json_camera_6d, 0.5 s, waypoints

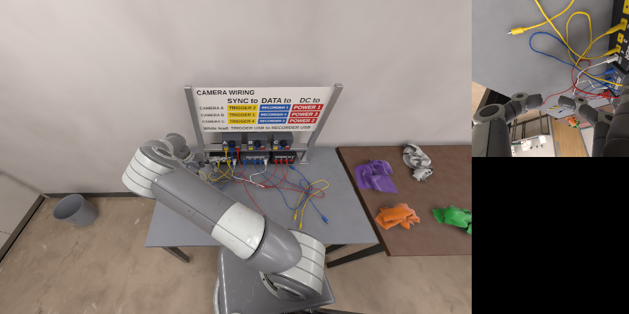R -129 113 955, 52 61 60, 47 -79 40, 26, tips 0 -25 158, 30 125 157, 0 24 160, -30 125 157. Base. Camera 988, 0 -62 -79
{"arm": {"position": [-0.129, 0.113, 0.955], "rotation": [-0.715, -0.076, 0.695, 0.469, -0.790, 0.396], "gripper": 0.026, "thumb": [0.000, -0.025, 0.158], "index": [0.030, 0.125, 0.157], "middle": [0.000, 0.024, 0.160], "ring": [-0.030, 0.125, 0.157]}, "base": [0.000, 0.000, 0.000]}

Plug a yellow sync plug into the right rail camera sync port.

{"arm": {"position": [-0.172, 0.125, 0.964], "rotation": [-0.297, -0.333, 0.895, 0.898, -0.416, 0.143], "gripper": 0.026, "thumb": [0.000, -0.025, 0.158], "index": [0.030, 0.125, 0.157], "middle": [0.000, 0.024, 0.160], "ring": [-0.030, 0.125, 0.156]}, "base": [0.000, 0.000, 0.000]}
